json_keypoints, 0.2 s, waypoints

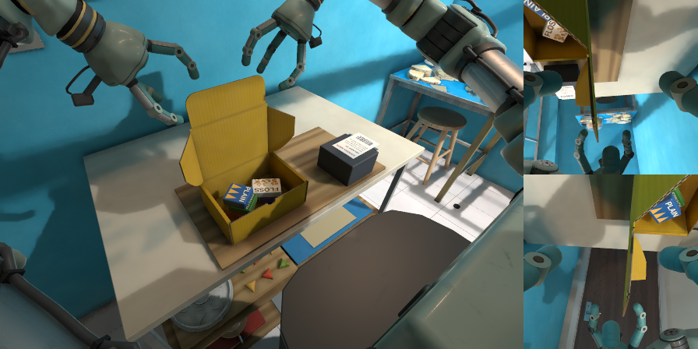R 574 -104 305, 10 61 -79, -88 43 22, 90, tips 0 -53 147, 45 27 146, -46 27 146. L 573 104 305, 11 -60 -79, 87 45 -22, 90, tips 0 53 147, 46 -26 147, -46 -26 147. Base. Camera 110 213 503, 62 -40 -67, -56 -83 -3
{"right": {"points": [561.9, -177.1, 398.9, 622.5, -127.7, 292.6, 526.2, -80.4, 316.5], "thumb": [0.0, -53.0, 146.6], "index": [45.3, 26.7, 146.3], "middle": [-46.1, 26.8, 146.5]}, "left": {"points": [559.2, 176.9, 399.6, 620.6, 128.9, 293.1, 525.4, 79.8, 316.9], "thumb": [0.0, 52.8, 146.7], "index": [45.9, -26.3, 146.8], "middle": [-45.9, -26.3, 146.6]}, "base": [0.0, 0.0, 0.000]}

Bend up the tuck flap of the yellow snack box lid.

{"right": {"points": [565.7, -172.3, 390.8, 620.6, -120.3, 285.0, 532.7, -78.0, 307.6], "thumb": [0.0, -48.0, 146.6], "index": [41.3, 23.7, 146.3], "middle": [-42.1, 23.8, 146.5]}, "left": {"points": [563.1, 172.0, 391.5, 619.0, 121.5, 285.4, 531.5, 77.3, 308.1], "thumb": [0.0, 47.8, 146.7], "index": [41.9, -24.3, 146.8], "middle": [-41.9, -24.3, 146.6]}, "base": [0.1, 0.0, 0.000]}
